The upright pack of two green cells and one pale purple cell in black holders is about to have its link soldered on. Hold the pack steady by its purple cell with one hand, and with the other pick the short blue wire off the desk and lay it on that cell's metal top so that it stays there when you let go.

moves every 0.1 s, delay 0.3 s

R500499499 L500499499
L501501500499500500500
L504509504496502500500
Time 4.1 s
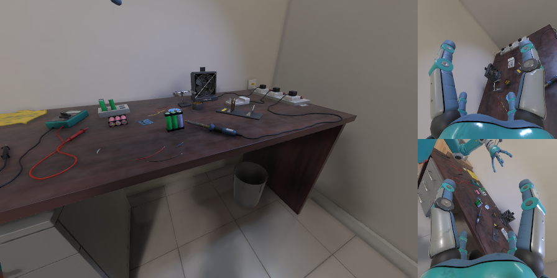C529 R570481287411507544544500590126t500427623i572500623m500572623r428500623e615520204 L452456351565506576576495435126t500573623i573500623m500427623r427500623e377510294

L510522511489505501500e497497499
L516539517482507501500e493493497
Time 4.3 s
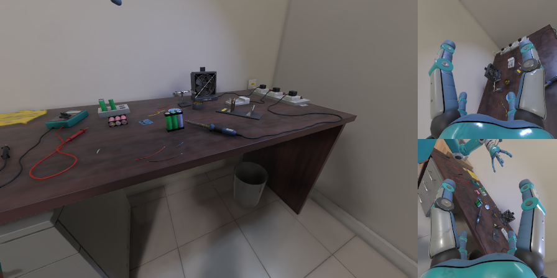C529 R570481287411507544544500590126t500427623i572500623m500572623r428500623e615520204 L452456351565507576576495435126t500573623i573500623m500427623r427500623e377510294

L518554519476508501500e493492497
L516567519472507500500e493493496
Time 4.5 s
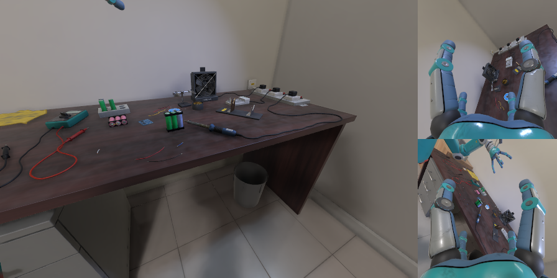C529 R570481287411507544544500590126t500427623i572500623m500572623r428500623e615520204 L453459352566510574575492434126t500573623i573500623m500427623r427500623e377510294

R499498500 L511576517470505499500e493492495
L505580513469502499500e493491495
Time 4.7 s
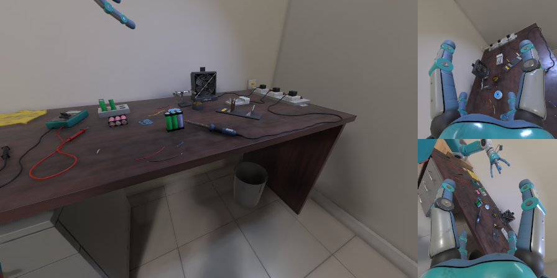C529 R570481287411507544544500590126t500427623i572500623m500572623r428500623e615520204 L458469356570522568571482432126t500573623i573500623m500427623r427500623e375508294

L498576508472500500500e494492496
L493566504476498501500e494492497
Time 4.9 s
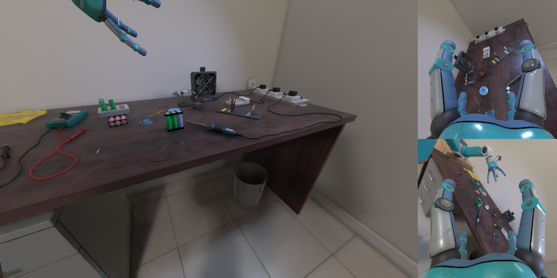C529 R570481287411507544544500590126t500427623i572500623m500572623r428500623e615520204 L461485360574535558568468434126t500573623i573500623m500427623r427500623e374506293

L492549501483497501500e496494498
L494528500490497501500e497495499
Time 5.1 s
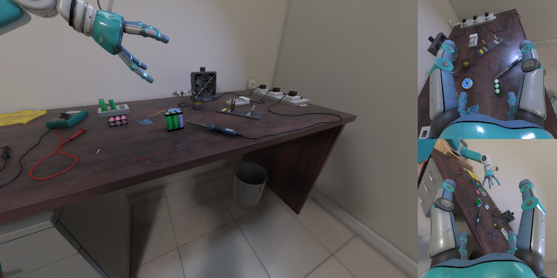C529 R569481287411507544544500590126t500427623i572500623m500572623r428500623e615520204 L462503362574547548567453442126t500573623i573500623m500427623r427500623e373505292

L497511499
L499501499499500500500
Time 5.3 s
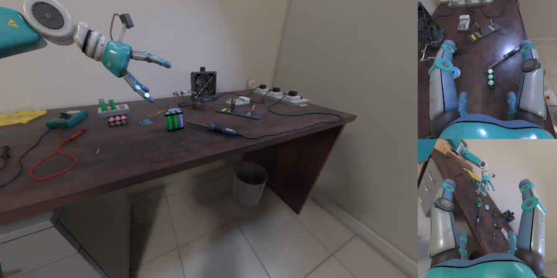C529 R570481287411507544544500590126t500427623i572500623m500572623r428500623e615520204 L460516363573555540568445452126t500573623i573500623m500427623r427500623e371503291

hold
hold
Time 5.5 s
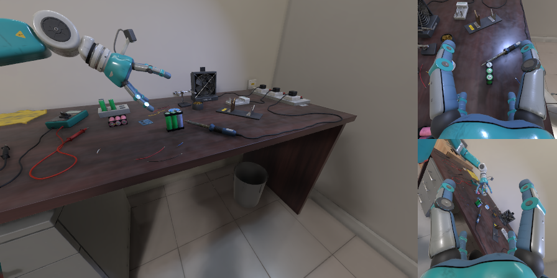C529 R569481287411507544544500590126t500427623i572500623m500572623r428500623e615520204 L459521363572557539569442456126t500573623i573500623m500427623r427500623e371502291

L500498500
hold
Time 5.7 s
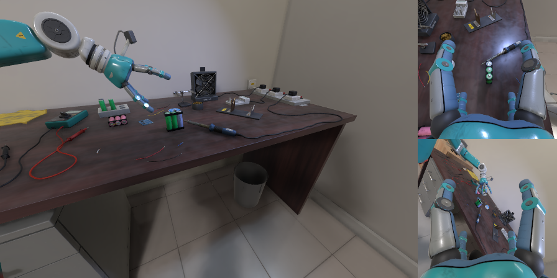C529 R570481287411507544544500590126t500427623i572500623m500572623r428500623e615520204 L459522363572557538569442457126t500573623i573500623m500427623r427500623e371502291

hold
L499497499
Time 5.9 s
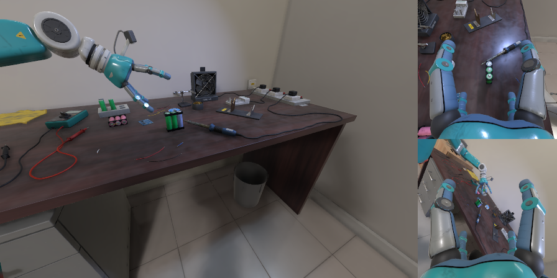C529 R570481287411507544544500590126t500427623i572500623m500572623r428500623e615520204 L459522363572557538569442457126t500573623i573500623m500427623r427500623e371502291

hold
hold
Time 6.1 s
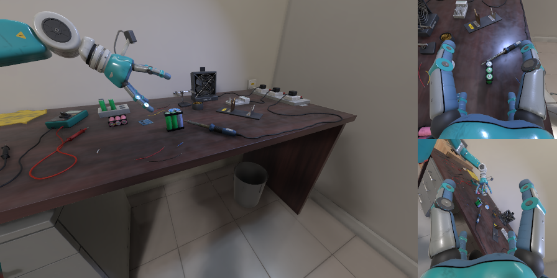C529 R570481287411507544544500590126t500427623i572500623m500572623r428500623e615520204 L459522363572557538569442457126t500573623i573500623m500427623r427500623e371502291

hold
L500509497t500492500i492500500m500508500r508500500
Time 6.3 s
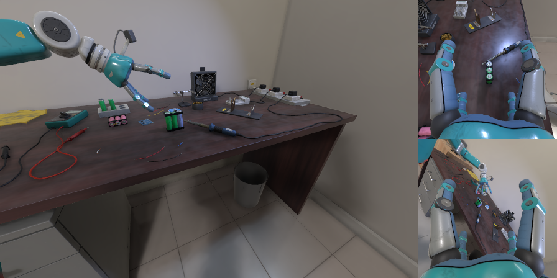C529 R570481287411507544544500590126t500427623i572500623m500572623r428500623e615520204 L459521363572557538569442456126t500573623i573500623m500427623r427500623e371502291

L499519495500499500500t500488500i488500500m500512500r512500500
L498523494t500489500i489500500m500511500r511500500
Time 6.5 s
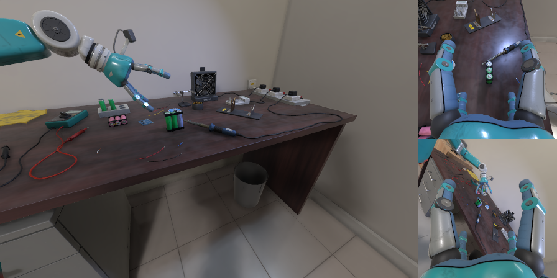C529 R570481287411507544544500590126t500427623i572500623m500572623r428500623e615520204 L459521363572557538569442456126t500573623i573500623m500427623r427500623e371502291

L498520495500499500500t500491499i489500499m500511499r511500499
L499511497t500494500i489500500m500511500r511500500
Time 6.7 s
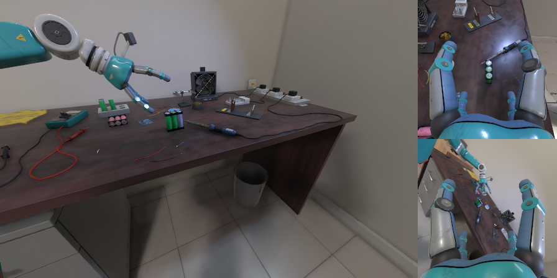C529 R570481287411507544544500590126t500427623i572500623m500572623r428500623e615520204 L459524362572557538569442457123t500568624i568500624m500432624r432500624e371503290

Lt500495500i489500500m500511500r511500500
L500499499t500495500i488500500m500512500r512500500
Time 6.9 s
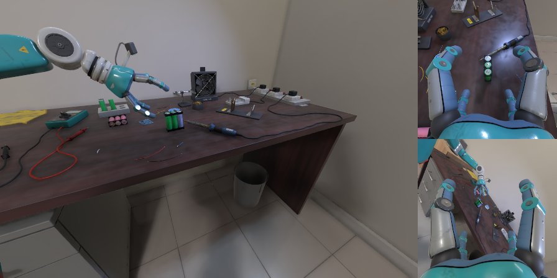C529 R570481287411507544544500590126t500427623i572500623m500572623r428500623e615520204 L459529361572557539569442457108t500561623i561500623m500439623r439500623e371505288

Lt500494500i488500500m500512500r512500500
Lt500492500i488500500m500512500r512500500
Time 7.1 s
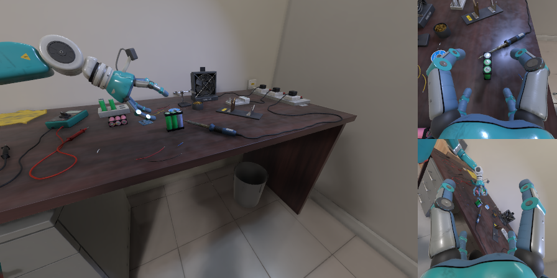C529 R570481287411507544544500590126t500427623i572500623m500572623r428500623e615520204 L458531361572557539570442458099t500557623i555500623m500445623r445500623e371507287

Lt500491500i488500500m500512500r512500500
Lt500491500i495500500m500505500r505500500
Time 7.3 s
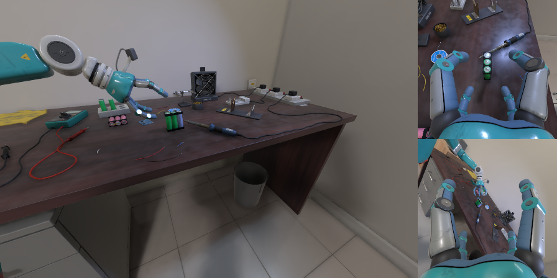C529 R570481287411507544544500590126t500427623i572500623m500572623r428500623e615520204 L458531361572557539570442458087t500553623i547500623m500453623r453500623e371507287

Lt500491500i495500500m500505500r505500500
Lt500489500i496500500m500504500r504500500
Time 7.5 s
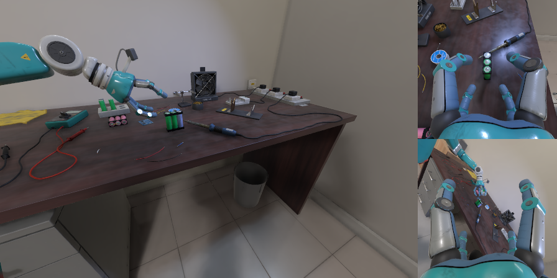C529 R570481287411507544544500590126t500427623i572500623m500572623r428500623e615520204 L458531361572557539570442458075t500549623i540500623m500460623r460500623e371507287

Lt500495499i489500498m500511498r511500498
Lt500499500i499500500m500501500r501500500
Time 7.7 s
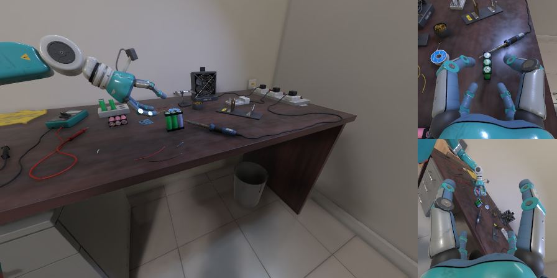C529 R570481287411507544544500590126t500427623i572500623m500572623r428500623e615520204 L458531361572557539570442458067t500544623i536500623m500464623r464500623e371507287

Lt500495499i494500499m500506499r506500499
L501502501t500486497i485500495m500515495r515500495
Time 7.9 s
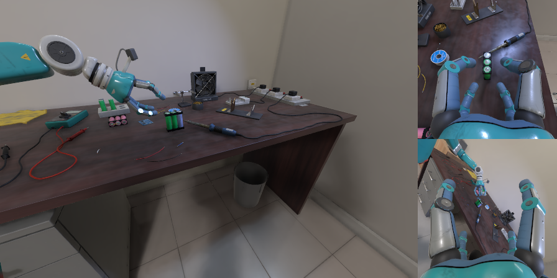C529 R570481287411507544544500590126t500427623i572500623m500572623r428500623e615520204 L458531361572557539570442458057t500536623i534500623m500466623r466500623e371507287

L504507502t500498500i498500500m500502500r502500500
L507513503t500502501i507500501m500493501r493500501
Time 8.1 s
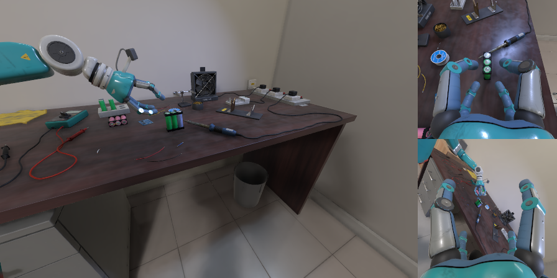C529 R570481287411507544544500590126t500427623i572500623m500572623r428500623e615520204 L458531361572557539570442458053t500536623i530500623m500470623r470500623e371507287

L509517505
L510520506
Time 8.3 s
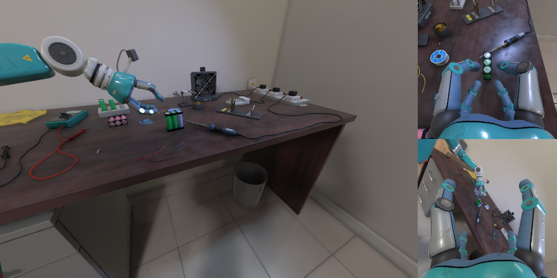C529 R570481287411507544544500590126t500427623i572500623m500572623r428500623e615520204 L459532361572557539570442458037t500528621i523500621m500477621r477500621e371507287

L510521506
L509518504
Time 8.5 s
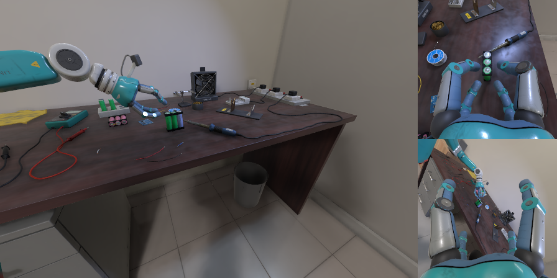C529 R570481287411507544544500590126t500427623i572500623m500572623r428500623e615520204 L461535362572557539570442458046t500532623i528500622m500472622r472500622e372509288

L508514503t500499500
L506510502i499500500m500501500r501500500
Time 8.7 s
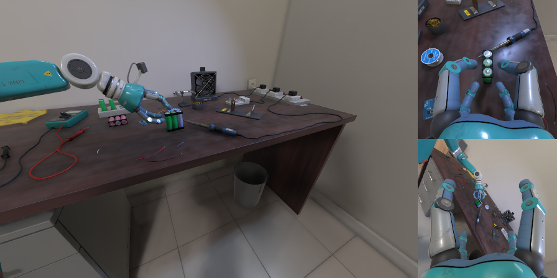C529 R570481287411507544544500590126t500427623i572500623m500572623r428500623e615520204 L463540364572557539569442458051t500532623i532500623m500468623r468500623e375511289

L504507502t500495499i493500499m500507499r507500499
L502505501t500497500i497500500m500503500r503500500
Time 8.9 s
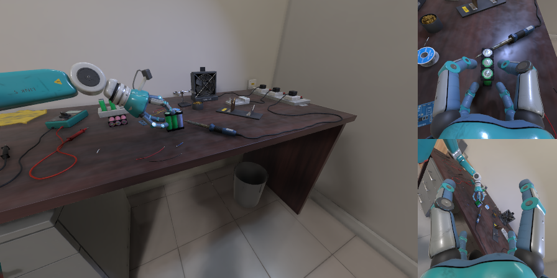C529 R570481287411507544544500590126t500427623i572500623m500572623r428500623e615520204 L465544365572557539569442458051t500532623i532500623m500468623r468500623e377514290

Li497500500m500503500r503500500
Lt500494498i493500498m500507498r507500498
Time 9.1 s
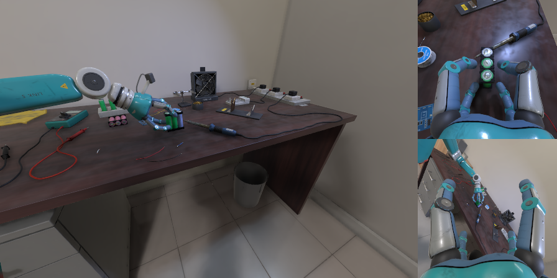C529 R570481287411507544544500590126t500427623i572500623m500572623r428500623e615520204 L466546365572557539570442457050t500531623i532500623m500468623r468500623e378516291

Lt500499500i498500500m500502500r502500500
Lt500496499i494500499m500506499r506500499
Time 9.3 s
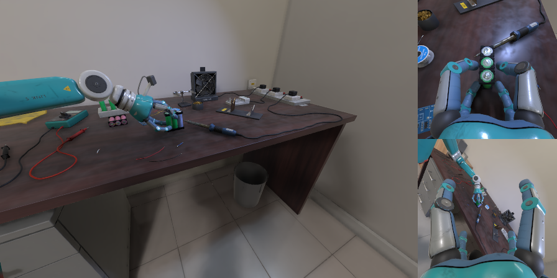C529 R570481287411507544544500590126t500427623i572500623m500572623r428500623e615520204 L467548366572557539570442458044t500529623i529500622m500471622r471500622e379517291

Lt500498502i499500502m500501502r501500502
Lt500497501i498500501m500502501r502500501
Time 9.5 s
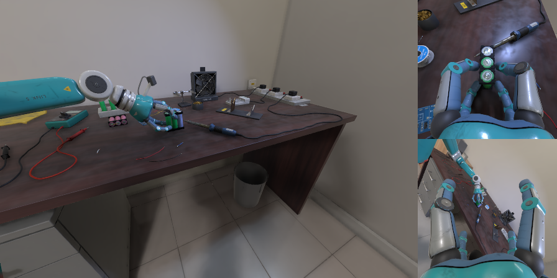C529 R570481287411507544544500590126t500427623i572500623m500572623r428500623e615520204 L467547366572557539570442458038t500526622i526500622m500474622r474500622e379517291

Lt500497501i498500501m500502501r502500501
Lt500495500i496500500m500504500r504500500
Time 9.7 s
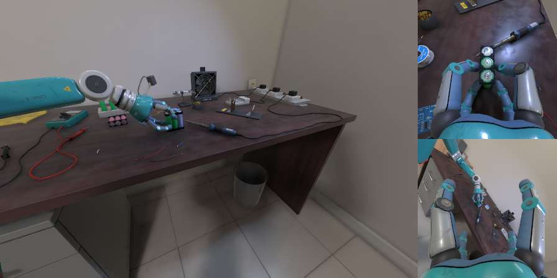C529 R570481287411507544544500590126t500427623i572500623m500572623r428500623e615520204 L467547366572557539570442458036t500525622i524500622m500476622r476500622e379517291

Lt500495500i496500500m500504500r504500500
Lt500495500i495500500m500505500r505500500
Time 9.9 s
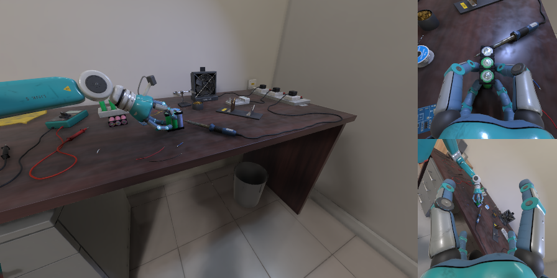C529 R570481287411507544544500590126t500427623i572500623m500572623r428500623e615520204 L467547366572557539570442458034t500523623i524500623m500476623r476500623e379517291

Lt500500499i498500500m500499500r502500500
Lt500496498i495500498m500505498r505500498
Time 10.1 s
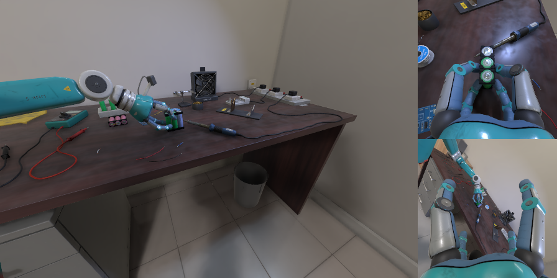C529 R570481287411507544544500590126t500427623i572500623m500572623r428500623e615520204 L467547366572557539570442458029t500521623i522500623m500478623r478500623e379517291

Lt500492496i490500495m500510495r509500495
Lt500490496i487500494m500514494r513500494
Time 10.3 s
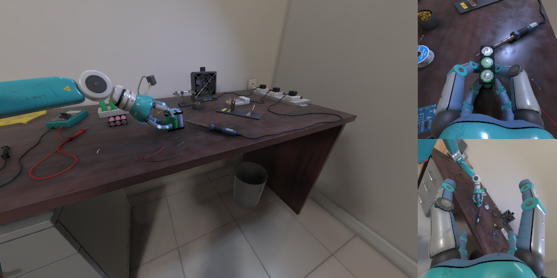C529 R570481287411507544544500590126t500427623i572500623m500572623r428500623e615520204 L467547366572557539570442458027t500520624i521500624m500479624r479500624e379517291

hold
hold
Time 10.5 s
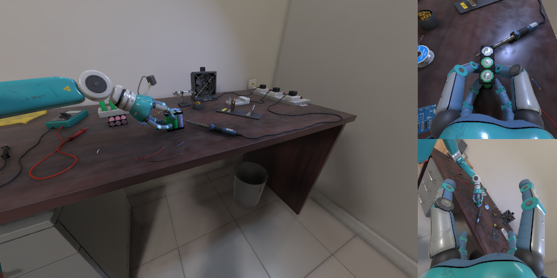C529 R570481287411507544544500590126t500427623i572500623m500572623r428500623e615520204 L467547366572557539570442458027t500519623i520500623m500479623r480500623e379517291

R497507505502499498500t500505500i495500500m500495500r505500500 L502493498500501500500
R493516511505498496500t500512500i488500500m500488500r512500500 L506489496500503500500
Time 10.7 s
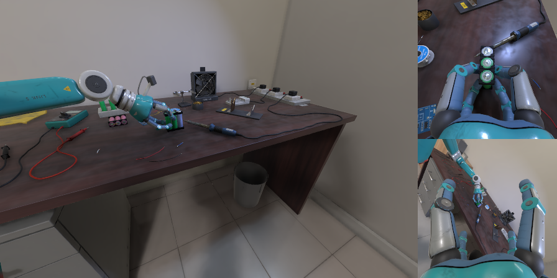C529 R570481287411507544544500590126t500427623i572500623m500572623r428500623e615520204 L467547366572557539570442458024t500518622i519500622m500480622r481500622e379517291

R488527518508498493500t500511500i489500500m500489500r511500500 L514487493500507500500
R485535523510497491500t500509499i490500499m500490499r510500499 L522489488500511500500
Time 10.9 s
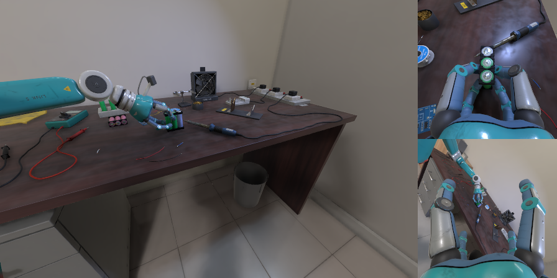C529 R569481287411507544544500590126t500428623i572500623m500572623r428500623e615520204 L467547365572557539570442458024t500518622i519500622m500480622r481500622e379517291

R484539527512496489500t500506499i490500499m500490499r510500499 L530492484500515500500
R483540528512496489500t500505500i489500500m500489500r511500500 L534496482500518500500
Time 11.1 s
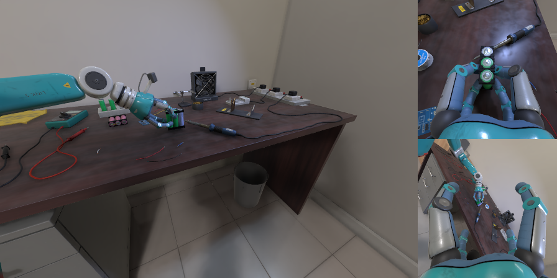C529 R568486290410508543543494590115t500436624i564500624m500564624r436500624e614521206 L469545364573558537568442455024t500518622i519500622m500480622r481500622e379516292

R483541528512497489500t500505500i488500500m500488500r512500500 L536498481500519499500
R483541527512497489500t500506500i488500500m500488500r512500500 L536499480500519499500
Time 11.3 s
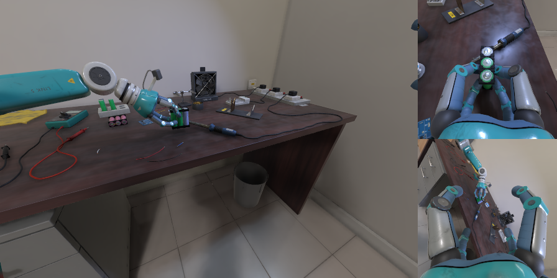C529 R564494296410511541539484590104t500441623i558500623m500558623r442500623e610523209 L474543361576558530564442449024t500518622i519500622m500480622r481500622e381515294

R483540527512496489500t500508500i488500500m500488500r512500500 L536499480500519500500
R482541528512496489500t500509500i488500500m500488500r512500500 L537499481500519500500
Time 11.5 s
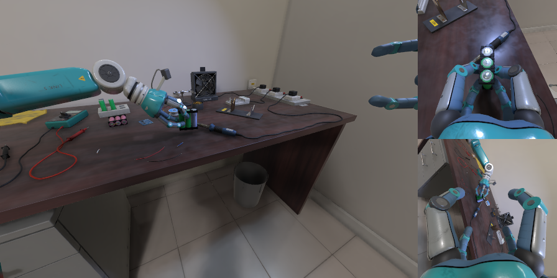C529 R562501300410514540536475590096t500444623i553500623m500553623r447500623e607525213 L480543358579558522558442443024t500518622i519500622m500480622r481500622e384516298

R483540528512496489500t500509500i495500500m500495500r505500500 L536500481500518500500
R483540527512497489500t500508500i495500500m500495500r505500500 L533501482500517500500
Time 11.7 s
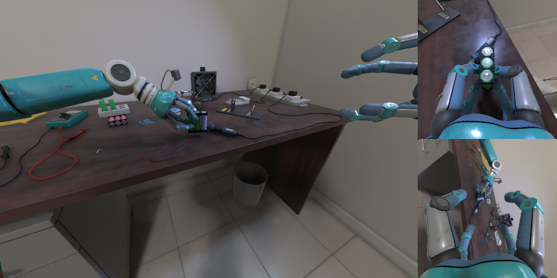C529 R557513308410519539530462587083t500448623i544500623m500544623r456500623e602527217 L490543353582557508547442433024t500518622i519500622m500480622r481500622e389517301

R483539526512497489500t500508500i499500500m500499500r501500500 L527504485500513500500
R485536524511497490500t500507499i487500497m500487497r513500497 L520507489500509500500
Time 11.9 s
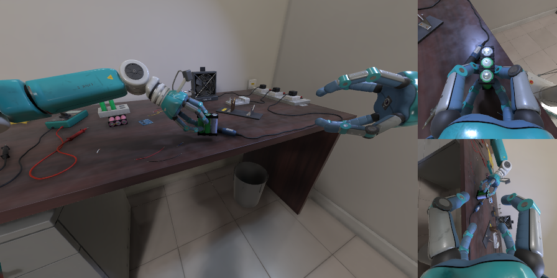C529 R553522314410522538524452584071t500454623i538500623m500538623r462500623e598527222 L498543348582557496537442427024t500518622i519500622m500480622r481500622e395519306

R488527519509498492500t500502500i498500500m500498500r502500500 L512508493
R492518512506498494500t500503499i496500499m500496499r504500499 L506507496
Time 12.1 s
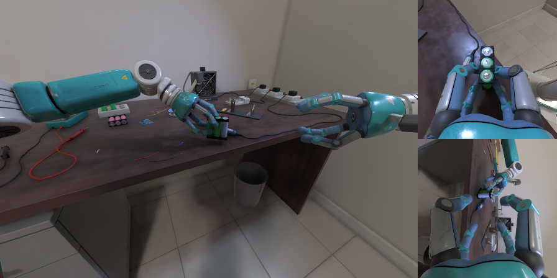C529 R550531320411526538518443580064t500459623i536500623m500536623r464500623e594526227 L505544344581558486528442423024t500518622i519500622m500480622r481500622e401520309

R496508506t500514497i484500495m500484495r516500495 L502503497
Rt500502501i503500501m500503501r497500501
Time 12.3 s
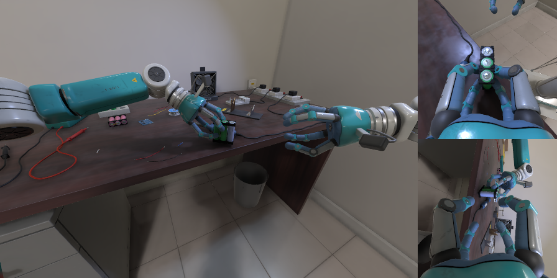C529 R547539325412529538512436576055t500463623i531500622m500531622r469500622e589525231 L509546342580558482524442422024t500518622i519500622m500480622r481500622e406521310

Rt500499502i506500502m500506502r494500502
Rt500495502
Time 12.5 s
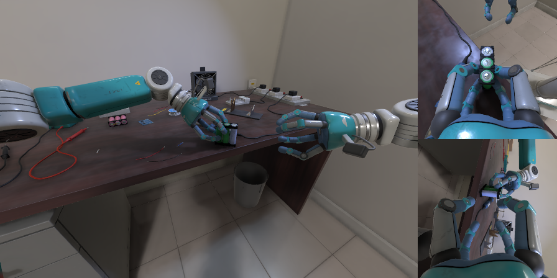C529 R545542327413531538508433574053t500464622i530500622m500530622r470500622e586524234 L510547342580557482524442422024t500518622i519500622m500480622r481500622e407522310

hold
hold
